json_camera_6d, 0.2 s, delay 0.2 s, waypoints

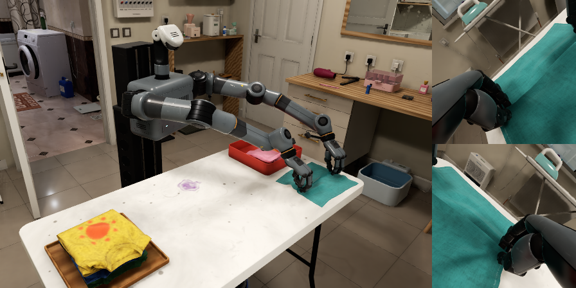R 345 176 1331, 0 92 40, 71 28 -64, 0, tips 18 44 120, 25 61 124, 6 59 124, -13 42 57. L 520 120 1460, 0 93 38, -52 -32 79, 0, tips 18 -42 122, 24 -58 125, 6 -57 124, -14 -43 57. Base. Camera 735, 4 -90 -43
{"right": {"position": [0.345, 0.176, 1.331], "rotation": [0.701, -0.282, 0.655, 0.713, 0.280, -0.643], "gripper": 0.000, "thumb": [0.018, 0.044, 0.120], "index": [0.025, 0.061, 0.124], "middle": [0.006, 0.059, 0.124], "ring": [-0.013, 0.042, 0.057]}, "left": {"position": [0.520, 0.120, 1.460], "rotation": [-0.852, 0.195, -0.485, -0.523, -0.322, 0.789], "gripper": 0.000, "thumb": [0.018, -0.042, 0.122], "index": [0.024, -0.058, 0.125], "middle": [0.006, -0.057, 0.124], "ring": [-0.014, -0.043, 0.057]}, "base": [0.000, 0.000, 0.000]}

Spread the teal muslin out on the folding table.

{"right": {"position": [0.347, 0.170, 1.327], "rotation": [0.701, -0.281, 0.656, 0.714, 0.276, -0.644], "gripper": 0.000, "thumb": [0.019, 0.054, 0.116], "index": [0.024, 0.051, 0.121], "middle": [0.006, 0.052, 0.121], "ring": [-0.013, 0.042, 0.056]}, "left": {"position": [0.520, 0.115, 1.458], "rotation": [-0.853, 0.196, -0.484, -0.522, -0.325, 0.789], "gripper": 0.000, "thumb": [0.019, -0.057, 0.116], "index": [0.024, -0.048, 0.121], "middle": [0.006, -0.049, 0.120], "ring": [-0.013, -0.041, 0.057]}, "base": [0.000, 0.000, 0.001]}
